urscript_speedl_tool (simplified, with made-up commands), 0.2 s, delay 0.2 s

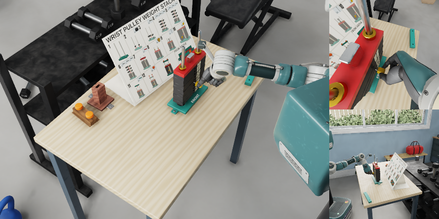R 142 1006 1032, -53 85 3, 54 31 78, 2, tips 15 35 124, 16 61 125, 7 44 66, -10 41 58, -21 40 53. Base. Camera 1108, 0 75 67, 100 0 0

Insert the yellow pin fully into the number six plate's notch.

speedl(in_tool([0.007, -0.003, 0.005, -0.39, -0.01, -0.20]), a=5)
rq_move(255)
set_thumb([0.000, 0.000, 0.000])
set_index([0.000, 0.000, 0.000])
set_middle([0.000, 0.003, -0.005])
set_ring([0.000, 0.000, 0.000])
set_little([0.000, 0.000, 0.000])
set_base([0.000, 0.000, 0.00])
